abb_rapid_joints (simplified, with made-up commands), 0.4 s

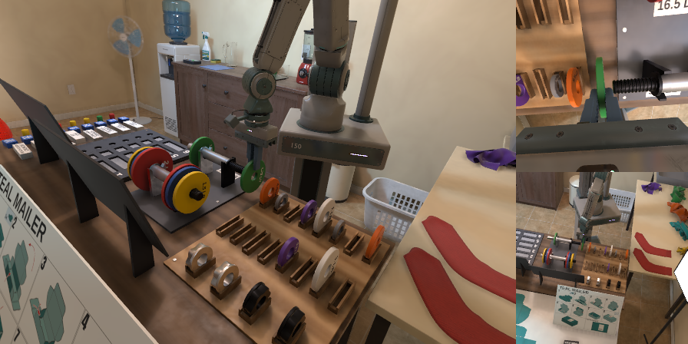R joints 12 25 -21 139 26 20 -30, 341 -169 110, -1 1 -100, -45 -89 0, 10. Torso joints 559. Base. Camera 1057 -20 471, -87 -16 -47, -22 97 7
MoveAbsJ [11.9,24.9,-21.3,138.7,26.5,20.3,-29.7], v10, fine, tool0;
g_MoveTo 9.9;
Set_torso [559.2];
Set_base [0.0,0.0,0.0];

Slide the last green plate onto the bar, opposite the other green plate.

MoveAbsJ [13.0,24.4,-21.6,138.8,26.0,20.6,-30.6], v20, fine, tool0;
g_MoveTo 0.0;
